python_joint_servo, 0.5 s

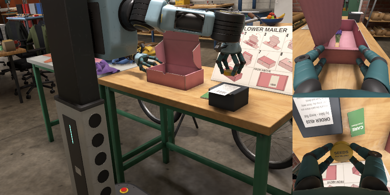R joints 61 70 -66 107 78 -89 -48, 451 -338 934, 2 -3 -100, 12 99 -2, 39, tips 19 -26 131, 19 29 131, -19 27 131, -19 -27 131. L joints 26 53 -46 86 133 -61 -7, 454 145 886, 5 -94 -33, -100 -5 0, 80, tips 20 49 131, 19 -48 131, -19 -48 132, -19 48 132. Torso joints 722. Base. Camera -612 -980 1282, 62 70 -35, 73 -68 -7
right.servo_j([1.071, 1.215, -1.158, 1.863, 1.359, -1.558, -0.842])
right.gripper.move(0.039)
right.move_thumb(0.019, -0.026, 0.131)
right.move_index(0.019, 0.029, 0.131)
right.move_middle(-0.019, 0.027, 0.131)
right.move_ring(-0.019, -0.027, 0.131)
left.servo_j([0.446, 0.924, -0.808, 1.494, 2.319, -1.065, -0.123])
left.gripper.move(0.080)
left.move_thumb(0.020, 0.049, 0.131)
left.move_index(0.019, -0.048, 0.131)
left.move_middle(-0.019, -0.048, 0.132)
left.move_ring(-0.019, 0.048, 0.132)
torso.move(0.722)
base.move(0.000, 0.000, 0.000)

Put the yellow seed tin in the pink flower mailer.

right.servo_j([1.120, 0.908, -1.240, 2.075, 1.329, -1.682, -0.488])
right.gripper.move(0.024)
right.move_thumb(0.019, -0.019, 0.129)
right.move_index(0.019, 0.016, 0.128)
right.move_middle(-0.019, 0.015, 0.128)
right.move_ring(-0.019, -0.016, 0.128)
left.servo_j([0.449, 0.920, -0.814, 1.490, 2.309, -1.061, -0.122])
left.gripper.move(0.083)
left.move_thumb(0.019, 0.049, 0.131)
left.move_index(0.019, -0.049, 0.131)
